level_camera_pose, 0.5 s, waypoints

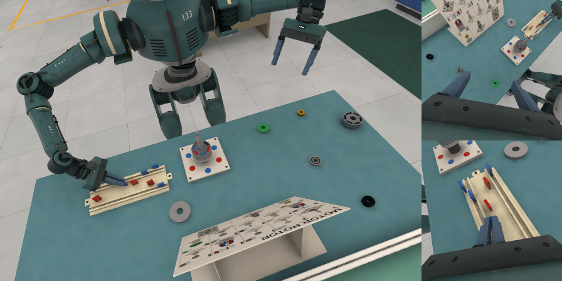R -425 734 397, 64 76 1, 3 0 -100, 6. L 194 433 599, -32 86 -40, -77 0 64, 90. Base. Camera 1591, -9 79 61, 99 11 0
R394683349564576501503500400006 L549608400468586460423500564090 B500500500

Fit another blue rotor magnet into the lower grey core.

R395674349564576500500500400000
